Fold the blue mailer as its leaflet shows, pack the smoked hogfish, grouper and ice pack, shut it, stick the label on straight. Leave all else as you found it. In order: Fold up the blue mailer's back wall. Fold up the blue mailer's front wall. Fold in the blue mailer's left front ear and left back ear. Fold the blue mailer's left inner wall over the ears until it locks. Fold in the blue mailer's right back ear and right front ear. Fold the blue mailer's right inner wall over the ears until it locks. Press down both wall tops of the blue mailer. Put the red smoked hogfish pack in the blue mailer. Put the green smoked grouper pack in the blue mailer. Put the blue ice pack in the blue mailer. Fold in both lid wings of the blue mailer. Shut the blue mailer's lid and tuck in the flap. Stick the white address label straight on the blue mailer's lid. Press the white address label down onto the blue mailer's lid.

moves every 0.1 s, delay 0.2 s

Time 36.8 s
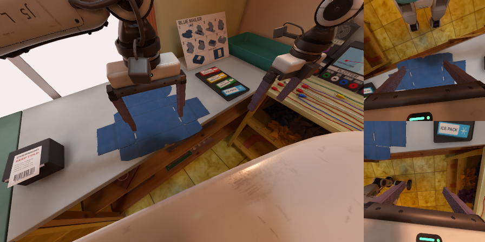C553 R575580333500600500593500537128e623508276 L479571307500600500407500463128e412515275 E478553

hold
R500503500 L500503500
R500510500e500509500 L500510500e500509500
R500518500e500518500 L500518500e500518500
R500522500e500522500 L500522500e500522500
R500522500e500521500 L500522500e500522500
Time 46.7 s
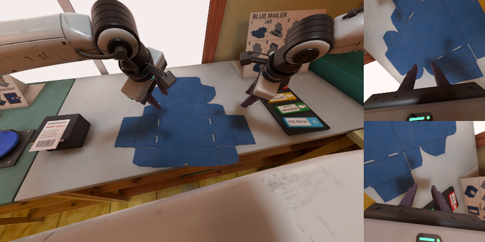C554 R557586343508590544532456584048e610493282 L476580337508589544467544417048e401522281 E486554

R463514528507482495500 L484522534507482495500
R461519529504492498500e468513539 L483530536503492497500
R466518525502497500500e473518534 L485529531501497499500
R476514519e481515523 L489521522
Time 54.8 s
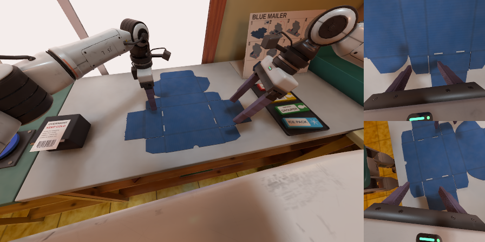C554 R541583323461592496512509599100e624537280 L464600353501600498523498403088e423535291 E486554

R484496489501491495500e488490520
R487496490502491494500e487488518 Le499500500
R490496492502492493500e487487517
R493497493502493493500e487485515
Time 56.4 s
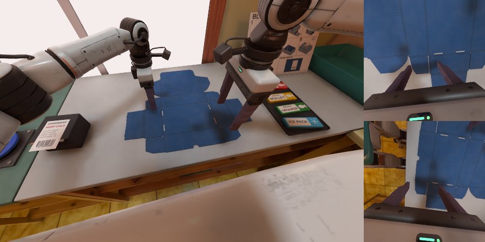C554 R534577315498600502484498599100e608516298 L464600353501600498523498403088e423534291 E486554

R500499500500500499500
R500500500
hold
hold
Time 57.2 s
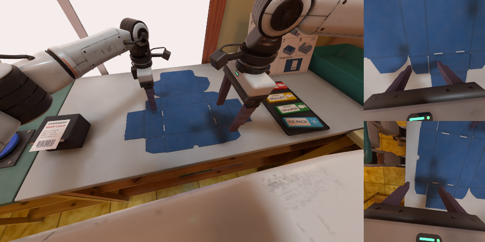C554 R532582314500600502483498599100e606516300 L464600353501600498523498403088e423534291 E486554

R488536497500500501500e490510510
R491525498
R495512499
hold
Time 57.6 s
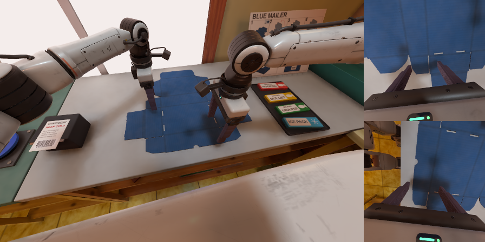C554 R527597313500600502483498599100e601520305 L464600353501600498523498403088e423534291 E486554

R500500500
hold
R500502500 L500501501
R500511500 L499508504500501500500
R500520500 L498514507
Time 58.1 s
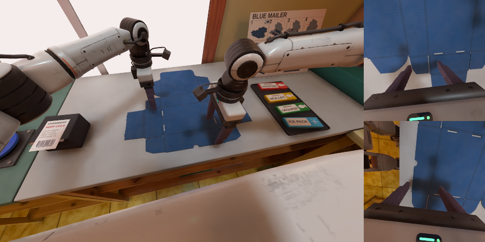C554 R527598313499600502483498599100e601521305 L464600353501600498523498403088e423534291 E486554

R500520500 L498516505500501501500
R500515500 L499514502
R500510500 L500510500
R501508499 L500508500
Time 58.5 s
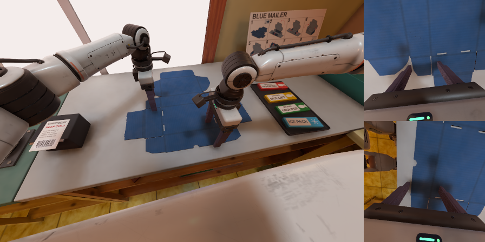C554 R526606313499600502483498599100e600524306 L463605355500600498521498402088e426537291 E486554

hold
R501508499
hold
hold
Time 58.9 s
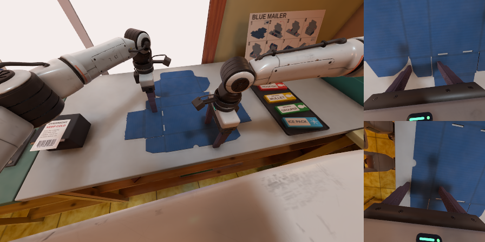C554 R526606314499600502483497599100e600525307 L463606355500600497521497402088e426538292 E486554

R501509499500500500497 L500508500501500500497
hold
hold
L500508501501500501497
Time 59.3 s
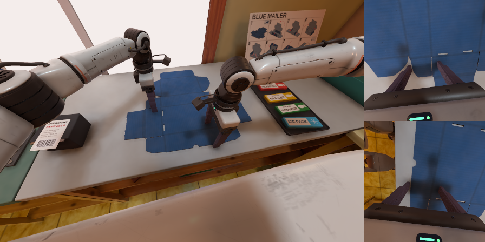C554 R526606314499600503483497599100e600525307 L463606355501600497521497402085e426538292 E486554

R501509499499500500497
hold
R501509499500500500497
hold
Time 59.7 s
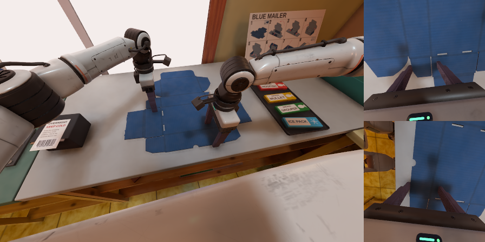C554 R526606314499600503483497599095e600525307 L463606355501600497521497402084e426538292 E486554

R501509501499500500497
hold
hold
hold
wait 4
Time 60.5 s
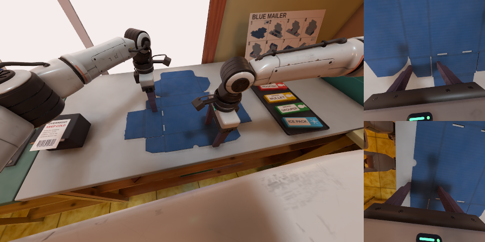C554 R526606314499600503483497599091e600525307 L463606355501600497521497402084e426538292 E486554

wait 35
L499509501
hold
R500509502499500500500 L500509500
R500509502498500500500 L500509500502500501500
R500509502497500500500 L500509500503500501500
R500509502496500500500 L500509500503500501500
R500508502 L500509500503500501500
R500507501493500499500 L500508501504500501500
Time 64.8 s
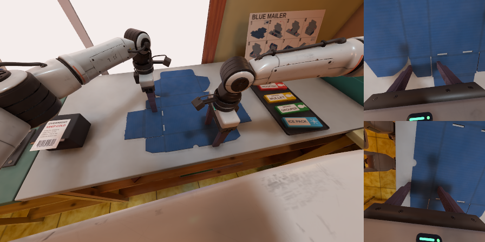C554 R526606314499600502483498598091e600525307 L463606355500600500522500402084e424538292 E486554

R500505501489501498500 L500507501507500501500
R501503501485501497500 L501505501511500502500
R500502502481501497500e486501509 L501504501513500502500
R500501502479501496497 L501504501515501502500
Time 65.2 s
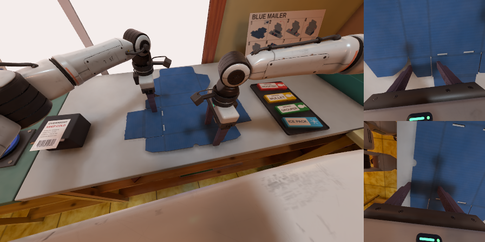C554 R526605314501600491483509598090e598525308 L463605355498600509522509403084e419537290 E486554

R500501502479501496500 L501503500516501502497
R500501503479501496500 L501503499517500503500
R500502503480501497500 L501504499517500503500
R500503502481501497497 L500505499516500502497
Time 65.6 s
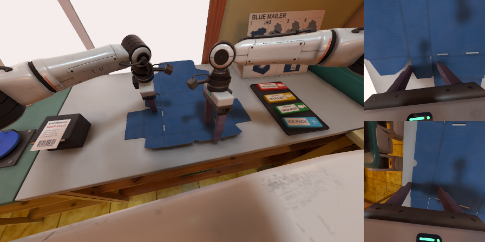C554 R526602316506594465484535592087e591526313 L463603355494595530521531407082e409535287 E486554

R500504502483500497500 L500505499515500502497
R500504501484500497497 L500506500515500502497
R501505501485500497500 L500506500514500503497
R501506500486500497512 L499507499513500503497
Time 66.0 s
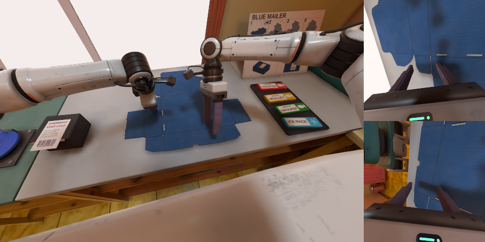C554 R526600317509583445486555582080e583529316 L464600353491585551519552417075e404535285 E486554

R501506500487500497500 L499507499513500502497
R502506500490500498500 L498508499512500502497
R502505499493500499500 L498508500510500502497
R502499502495499499500e493499501 L498508500508500502497
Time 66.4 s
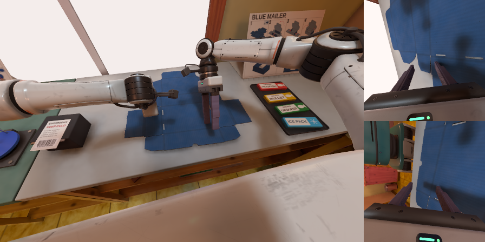C554 R525598318511574433487567573079e576533319 L464599352489574567517567428068e402536284 E486554

R500492510 L498509500505500501497
R511483519503504505500e512484497 L498509501503500500497
R531476527511510518500e555476481 L498508500501500500497
R546482534517514526500e580487465 L499508499500500501497
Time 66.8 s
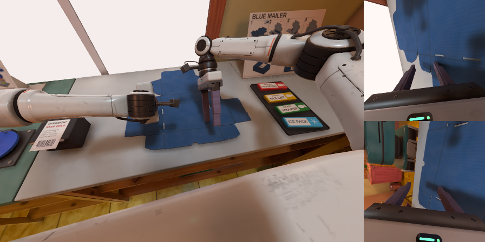C554 R527593321508573432487568572092e577529318 L465599352488567574517574435060e402538283 E486554

R547495539518515529500e574503459
R541506544518516529500e558514460
R535513548518516528500e542521466
R524517552518515528500e527521475
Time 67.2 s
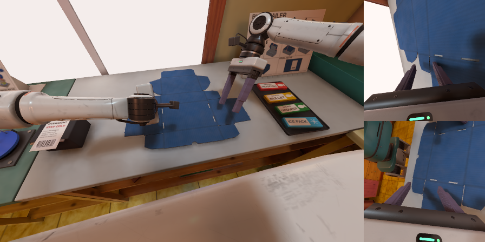C554 R546590338461582457482539590092e607528301 L464599352488566574516575436057e402538283 E486554

R509519557519515528500
R499518554517514524500
R496515543513512518500
R496509527508508512500
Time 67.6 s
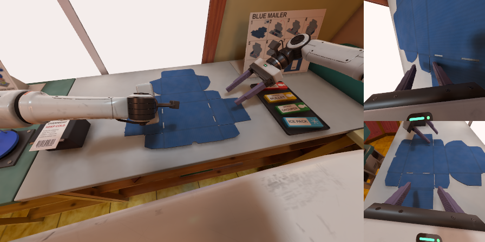C554 R553597361425565490494508600092e614538295 L464599352488566574516575436057e401538283 E486554

R497504512504503505500
hold
R498501500500500500500
hold
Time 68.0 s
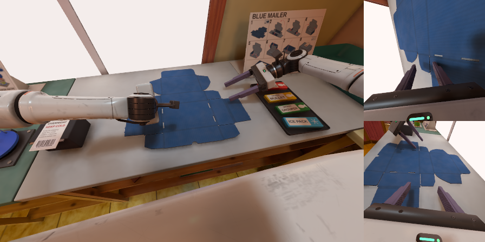C554 R552599368418557501501499600092e613542295 L464599352488566574516575436057e402538283 E486554

R498499493500500497500 L499502500498500500500
R496495481500499491500 L498494500496500499500
R493491467501497484509 L498491502491500499531
R490489457502496479500 L498493505484500498500
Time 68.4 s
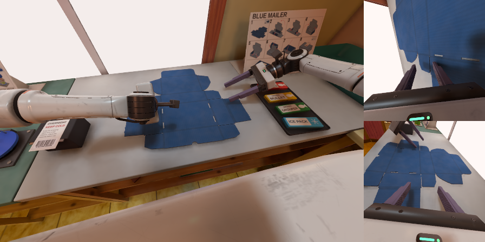C554 R551598364422562500500499600092e616539291 L464598351488568572516573433057e401537282 E486554

R485494453502496476500 L500500506479500497500
R478501452502496475500 L500503507477500496500
R473506453502496476500 L500504507476501496500
R471508454502496476500 L499505507476501496500
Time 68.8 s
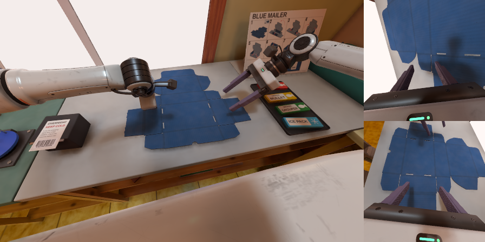C554 R545595345448585500494497600101e623533283 L464597354491587549519550415088e404532284 E486554

R472508456501497476500 L500505506477500496500
R474507458501497477500e470487537 L500505506479500496500
R476506462501497480500e463486539 L499504506481501497500
R481505469501498484500e462488534 L498504505484500498500
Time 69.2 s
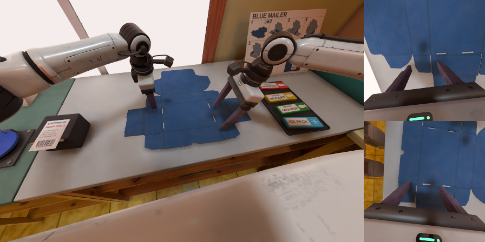C554 R532598325481598501488496599101e614529294 L464599357497599516520516403088e417533289 E486554

R486504477500498488500 L499503503489500498500
R493502488500499494500 L499502502495500499500
hold
hold
